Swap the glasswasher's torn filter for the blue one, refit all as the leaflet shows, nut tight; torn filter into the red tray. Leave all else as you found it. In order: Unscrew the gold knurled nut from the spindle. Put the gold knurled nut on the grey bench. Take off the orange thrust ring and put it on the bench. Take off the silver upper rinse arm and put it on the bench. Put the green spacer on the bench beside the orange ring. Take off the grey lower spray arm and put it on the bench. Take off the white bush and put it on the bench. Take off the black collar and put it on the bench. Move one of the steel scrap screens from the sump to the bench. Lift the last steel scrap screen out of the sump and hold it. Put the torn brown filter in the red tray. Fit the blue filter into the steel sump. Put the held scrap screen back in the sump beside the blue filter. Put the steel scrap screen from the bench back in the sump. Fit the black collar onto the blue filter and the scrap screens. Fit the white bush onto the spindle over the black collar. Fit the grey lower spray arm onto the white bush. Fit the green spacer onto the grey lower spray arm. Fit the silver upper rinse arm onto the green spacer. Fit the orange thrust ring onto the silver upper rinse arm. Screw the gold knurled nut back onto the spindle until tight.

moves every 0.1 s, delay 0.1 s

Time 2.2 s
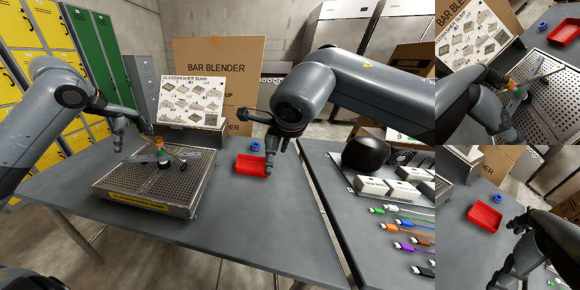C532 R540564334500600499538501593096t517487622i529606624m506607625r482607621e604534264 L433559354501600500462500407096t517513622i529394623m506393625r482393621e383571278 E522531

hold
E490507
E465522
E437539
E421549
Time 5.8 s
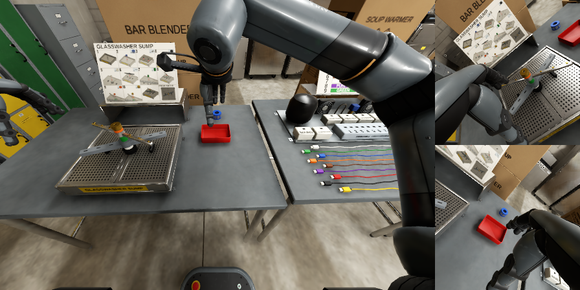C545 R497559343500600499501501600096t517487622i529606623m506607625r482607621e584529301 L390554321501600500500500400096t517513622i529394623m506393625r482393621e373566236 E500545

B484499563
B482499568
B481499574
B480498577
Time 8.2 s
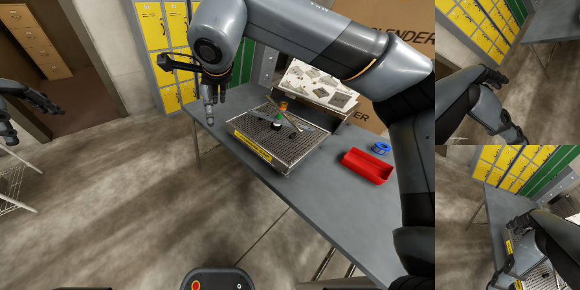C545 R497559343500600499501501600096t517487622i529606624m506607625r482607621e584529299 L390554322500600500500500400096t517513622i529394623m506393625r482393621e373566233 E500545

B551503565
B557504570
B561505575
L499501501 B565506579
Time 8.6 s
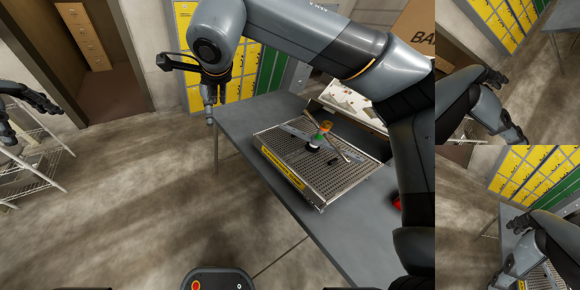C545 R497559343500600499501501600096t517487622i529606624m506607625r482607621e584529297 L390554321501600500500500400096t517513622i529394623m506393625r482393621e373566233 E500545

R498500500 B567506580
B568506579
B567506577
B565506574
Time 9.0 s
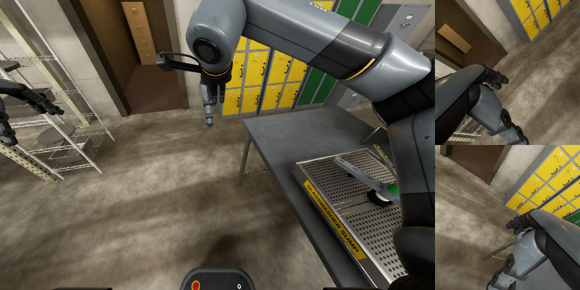C545 R497559342500600499501501600096t517487622i529606623m506607625r482607621e585529296 L390554321501600500500500400096t517513622i529394623m506393625r482393621e373566232 E500545

B561505568
B555504560
B549504553
L501499498 B542503546
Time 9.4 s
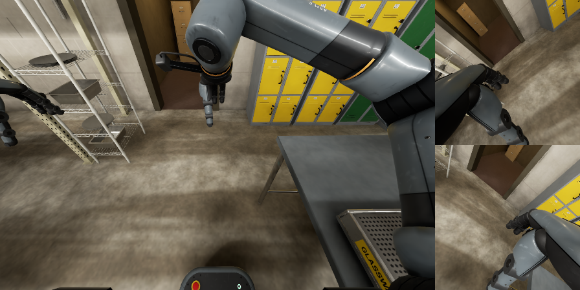C546 R497559342500600499501501600096t517487622i529606623m506607625r482607621e584529297 L390554321501600500500500400096t517513622i529394623m506393625r482393621e373566232 E500545

B533503535
R501499498 B524502524
L501498498 B515502513
R503498497 L502498498
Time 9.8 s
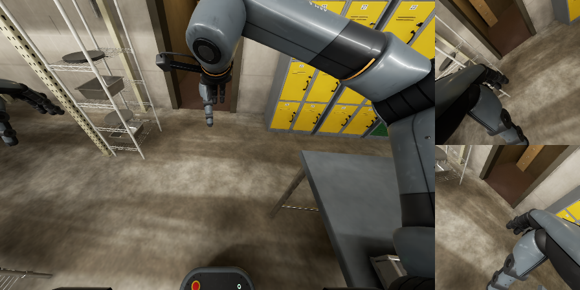C546 R497559342500600499501501600096t517487622i529606623m506607625r482607621e583529300 L390554321501600500500500400096t517513622i529394623m506393625r482393621e373566232 E500545

B500501496
B499501492
B500501487
B500501479
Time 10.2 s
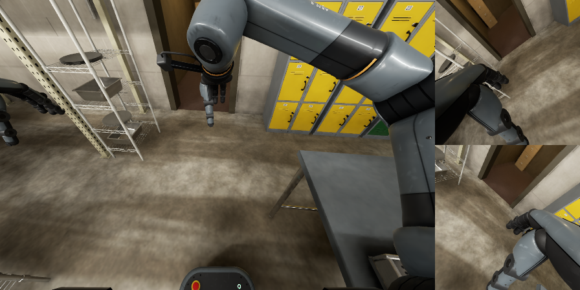C545 R497558343500600499501501600096t517487622i529606623m506607625r482607621e582529303 L390554322501600500500500400096t517513622i529394623m506393625r482393621e372566233 E500545

L501501502 B500501471
L502500501 B500501465
R502500499 B500501460
L501499500 B501501454
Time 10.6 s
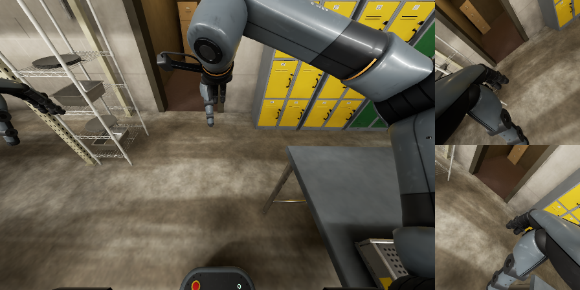C545 R497559342500600499501501600096t517487622i529606623m506607625r482607621e581529303 L391554322501600500500500400096t517513622i529394623m506393625r482393621e372566231 E500545

B501501449
R501500501 B501501444
B501501439
B501501434
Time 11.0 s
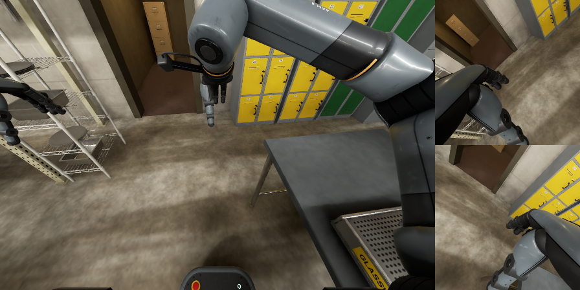C545 R498559342500600499501501600096t517487622i529606623m506607625r482607621e581529304 L391554322501600500500500400096t517513622i529394623m506393625r482393621e373565230 E500545

B501501430
L501500500 B501501427
B502502424
B502502421
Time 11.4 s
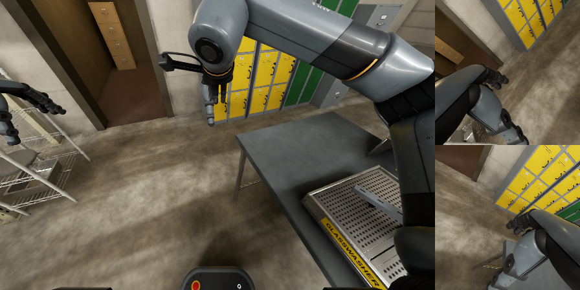C545 R498559342500600499501501600096t517487622i529606623m506607625r482607621e581529304 L391554322501600500500500400096t517513622i529394623m506393625r482393621e372565229 E500545

L501499500 B502502419
B501502417
B501502416
B502502415
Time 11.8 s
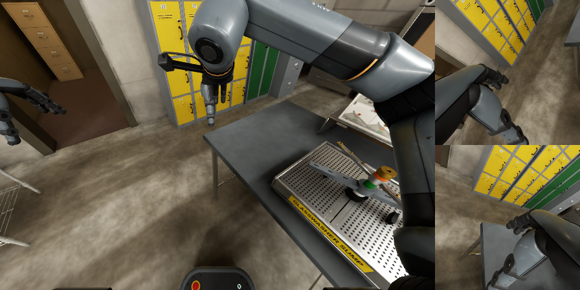C545 R498559342500600499501501600096t517487622i529606623m506607625r482607621e580529304 L391554322501600500499500400096t517513622i529394623m506393625r482393621e372565229 E500545

B502502416
B502502415
R501500500 B502502416
B502502417
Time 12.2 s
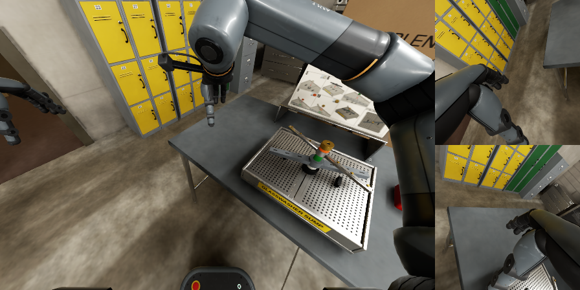C545 R498559342500600499501501600096t517487622i529606623m506607625r482607621e581529304 L391554322501600500500500400096t517513622i529394623m506393625r482393621e372565229 E500545

B502502419
B502502422
B502502425
B502502429
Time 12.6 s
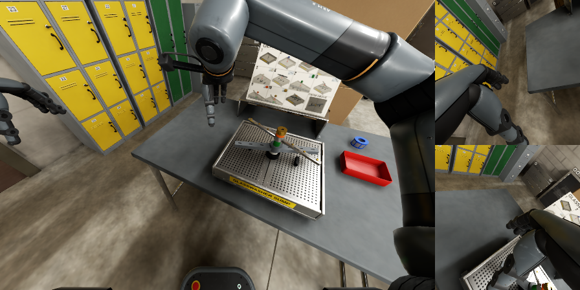C545 R498559343500600499501501600096t517487622i529606623m506607625r482607621e581529304 L391554322501600500500500400096t517513622i529394623m506393625r482393621e372565229 E500545

B503502433
B503502437
R499500500 L499500500 B503503440
B503503445
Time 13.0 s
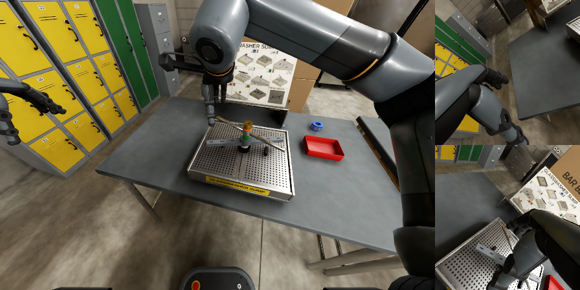C545 R498559343500600499501501600096t517487622i529606623m506607625r482607621e581529304 L391554322501600500500500400096t517513622i529394623m506393625r482393621e372565230 E500545

L500500499 B502503451
B502503456
R499499499 B502503463
L499500499 B502503469
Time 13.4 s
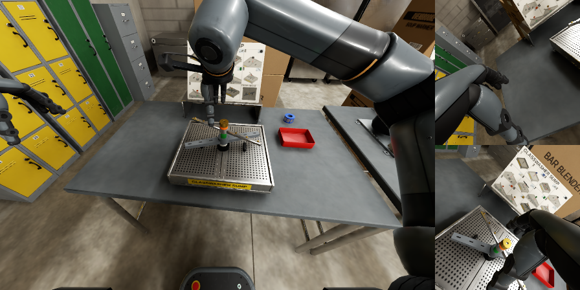C545 R498559343500600499501501600096t517487622i529606623m506607625r482607621e582529303 L391554322501600500500500400096t517513622i529394623m506393625r482393621e372565231 E500545

B502503474
B502503480
B501503486
R499500499 L499499499 B501503493
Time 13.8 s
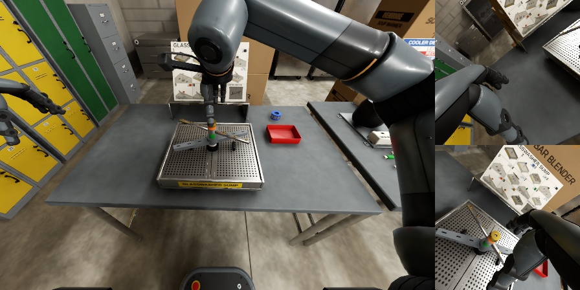C545 R497559343500600499501501600096t517487622i529606623m506607625r482607621e582529302 L391554322501600500500500400096t517513622i529394623m506393625r482393621e373566232 E500545

R499500499
L499500499
hold
hold
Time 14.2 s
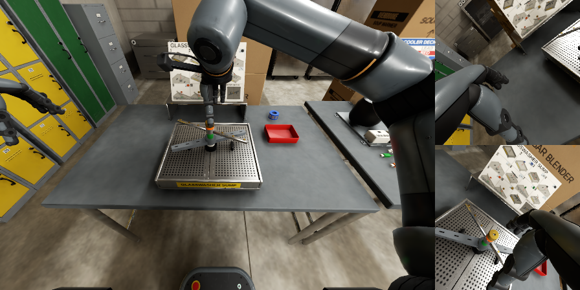C545 R497559342500600499501501600096t517487622i529606623m506607625r482607621e583529302 L390554321501600500500500400096t517513622i529394623m506393625r482393621e373566233 E500545

hold
B500500500
Rm500493500r500499500
Rm500467495r502480501
Rm500444474r504448488
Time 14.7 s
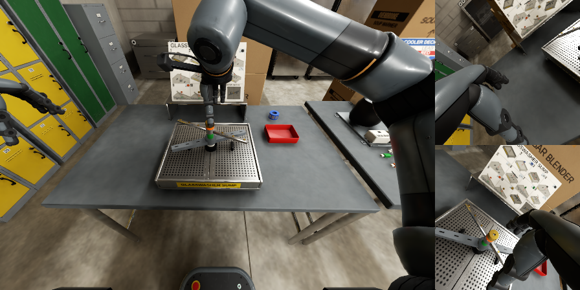C545 R497559342500600499501501600096t517487622i529606623m506606625r482607621e583529302 L390554321501600500500500400096t517513622i529394623m506393625r482393621e373566233 E500545

Ri500499500m500448458r505437459
Rm500470460r503456448
Rr501484459
Rm500497492
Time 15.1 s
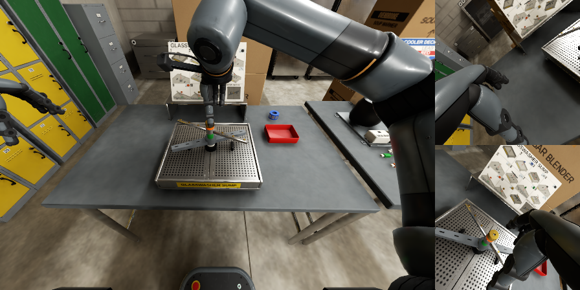C545 R497559342500600499501501600072t517487622i529605624m506546587r487542586e583529302 L390554321501600500500500400096t517513622i529394623m506393625r482393621e373566233 E500545

Rm500499494r500500494
Rm500500496
Lr500502500
Lr502520501
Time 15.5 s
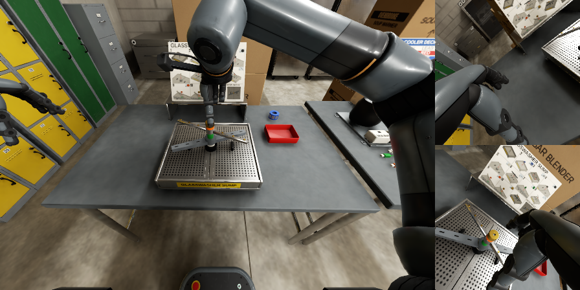C545 R497559342500600499501501600071t517487622i529605624m506544576r487540567e583529302 L390554321501600500500500400096t517513622i529394623m506393625r482393621e373566233 E500545

Lr504551488
Lr505563459
Lr503545449
hold
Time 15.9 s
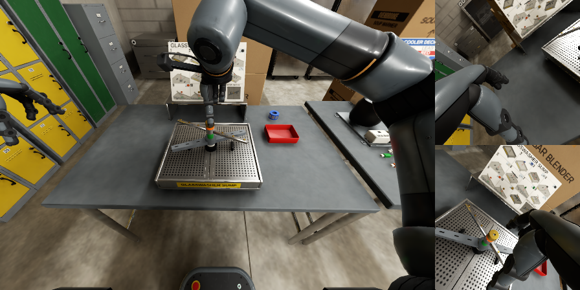C545 R497559342500600499501501600071t517487622i529605624m506544575r487540567e583529302 L390554321501600500500500400096t517513622i529394623m506393625r486443609e373566233 E500545

hold
Lr500500494
Lr500499496
R499501499499500501500
